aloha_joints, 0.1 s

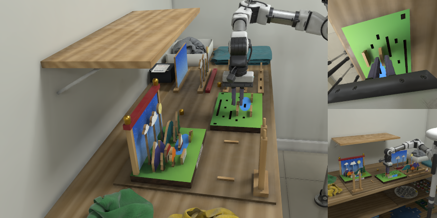R joints 11 101 -96 106 -81 81 2, 605 325 84, 0 0 -100, 100 2 0, 15. Torso joints 631. Base. Camera 513 1434 635, 30 -84 -45, -95 -29 -9
[0.193, 1.769, -1.682, 1.854, -1.409, 1.407, 0.042, 0.14, 0.631, 0.000, 0.000, 0.000]

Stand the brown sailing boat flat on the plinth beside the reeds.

[0.240, 1.793, -1.651, 1.896, -1.384, 1.422, 0.038, 0.18, 0.631, 0.000, 0.000, 0.000]
